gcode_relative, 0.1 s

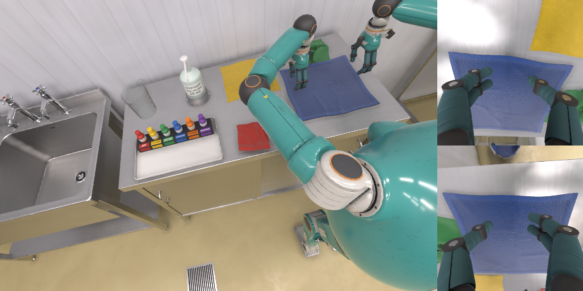R 534 -160 986, 1 0 -100, -100 1 -1, 60, tips 0 -39 145, 12 38 147, -12 38 147. L 537 102 987, 1 -1 -100, 100 0 1, 60, tips 0 39 145, 12 -38 147, -12 -38 146. Base. Camera -108 434 1665, 53 6 -85, -18 -97 -18

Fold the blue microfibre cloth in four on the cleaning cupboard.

T1 G91 G1 X-0.6 Y-3.4 Z-6.2 A-0.2 B0.0 C-0.8 S54.6
T1 M100 (thumb) 0.0 -2.0 0.0
T1 M100 (index) 0.0 1.0 0.0
T1 M100 (middle) 0.0 1.0 0.0
T2 G91 G1 X2.2 Y-0.5 Z-6.0 A0.0 B0.0 C-0.8 S54.6
T2 M100 (thumb) 0.0 2.0 0.0
T2 M100 (index) 0.0 -1.0 0.0
T2 M100 (middle) 0.0 -1.0 0.0
